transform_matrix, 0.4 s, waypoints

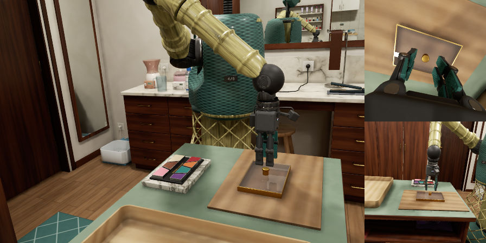R 725 73 87, 0 0 -100, 92 -39 0, 49. Base. Camera 1571 -104 464, -95 -8 -29, -6 100 -7
matrix: 0.386 0.923 -0.002 0.725 0.923 -0.386 -0.003 0.073 -0.003 -0.001 -1.000 0.087; gripper: 0.049
base: 0.000 0.000 0.000

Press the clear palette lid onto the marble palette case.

matrix: 0.386 0.923 -0.003 0.726 0.923 -0.386 -0.003 0.076 -0.004 -0.001 -1.000 0.085
